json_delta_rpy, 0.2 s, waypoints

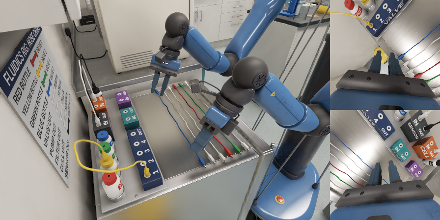R 641 -116 144, 39 6 -92, 81 -50 31, 23. L 616 147 111, 53 -1 -85, -72 -54 -44, 23. Base. Camera 799 458 517, -23 -75 -62, -94 35 -7

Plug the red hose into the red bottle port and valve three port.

{"right": {"position": {"x": -32.4, "y": -41.9, "z": -12.7}, "rotation": {"roll": -7.7, "pitch": -1.8, "yaw": 3.9}}, "left": {"position": {"x": -26.2, "y": -5.3, "z": -1.1}, "rotation": {"roll": 7.5, "pitch": 3.0, "yaw": -4.1}}, "base": {"forward": 0.1, "left": 0.0, "turn_left": 0.0}}
